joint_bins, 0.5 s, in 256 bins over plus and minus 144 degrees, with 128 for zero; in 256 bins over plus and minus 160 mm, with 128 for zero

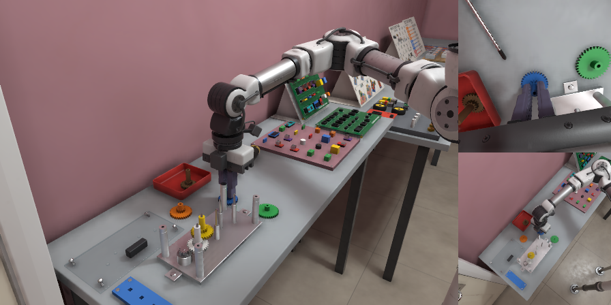R joints 16 98 -98 114 -85 79 -12, 584 288 828, -1 -1 -100, -95 -32 1, 10. Torso joints 590. Base. Camera 12 692 1275, 73 -52 -44, -58 -82 1

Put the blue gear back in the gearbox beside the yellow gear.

129 132 133 128 134 132 127 0 128 128 128 128
